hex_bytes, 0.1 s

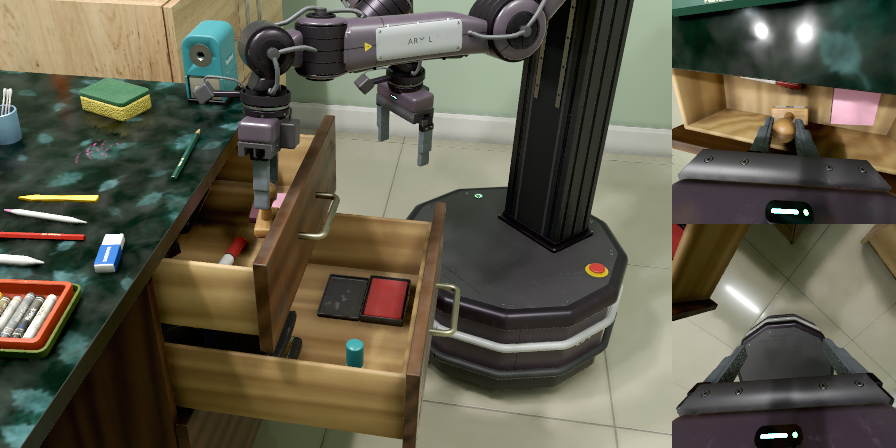R 117 672 1270, 0 100 0, -55 0 83, 110. L -107 569 927, -5 98 -20, 19 21 96, 29. Camera 827, -1 55 83, 100 1 0

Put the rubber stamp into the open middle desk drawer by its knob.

8008008008008008000008077C96E47FC8837FFFF7
